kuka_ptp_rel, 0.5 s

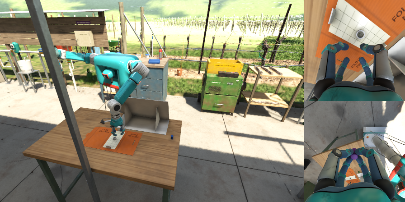R joints 85 69 -54 102 104 -107 -80, 437 -291 345, 0 0 -100, -71 71 0, 12, tips 0 -12 123, 12 0 123, 0 13 123, -14 0 123. L joints 92 68 -124 81 -64 51 -67, 489 455 75, 0 0 -100, 11 -99 0, 41, tips 0 27 123, 27 0 123, 0 -27 123, -27 0 124. Torso joints 469. Base. Camera 1037 1109 762, -73 -49 -48, -56 83 -1

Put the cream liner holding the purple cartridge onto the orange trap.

R: PTP_REL {A1 -0.10, A2 0.07, A3 0.00, A4 -0.01, A5 -0.03, A6 0.07, A7 -0.11}
R: GRIP(0.5)
L: PTP_REL {A1 -4.78, A2 9.74, A3 1.66, A4 -4.81, A5 2.10, A6 2.01, A7 -3.96}
L: GRIP(40.1)
L: SET_thumb({thumb_x 0.0, thumb_y -1.2, thumb_z -0.2})
